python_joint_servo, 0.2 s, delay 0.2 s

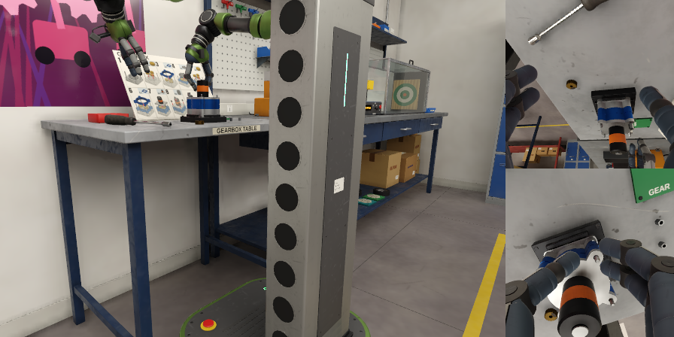R joints -10 -1 100 30 -82 111, 479 -109 981, 5 -12 -99, -21 -97 11, 18, tips 0 -18 145, 12 17 147, -12 17 146. L joints 13 -16 116 35 -72 158, 401 183 1012, -10 -36 -93, 97 -26 0, 96, tips 0 57 145, 12 -56 147, -12 -56 147. Torso joints 827. Base. Camera -521 670 918, 67 -72 -20, -73 -68 1
right.servo_j([-0.183, -0.013, 1.740, 0.522, -1.434, 1.941])
right.gripper.move(0.018)
right.move_thumb(0.000, -0.018, 0.145)
right.move_index(0.012, 0.017, 0.147)
right.move_middle(-0.012, 0.017, 0.146)
left.servo_j([0.219, -0.275, 2.019, 0.619, -1.255, 2.756])
left.gripper.move(0.096)
left.move_thumb(0.000, 0.057, 0.145)
left.move_index(0.012, -0.056, 0.147)
left.move_middle(-0.012, -0.056, 0.147)
torso.move(0.827)
base.move(0.000, 0.000, 0.000)

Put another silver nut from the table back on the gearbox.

right.servo_j([0.125, -0.104, 1.809, 0.578, -1.577, 1.670])
right.move_index(0.012, 0.018, 0.147)
left.servo_j([0.219, -0.274, 2.018, 0.619, -1.255, 2.756])
left.move_index(0.012, -0.056, 0.146)
left.move_middle(-0.012, -0.056, 0.146)
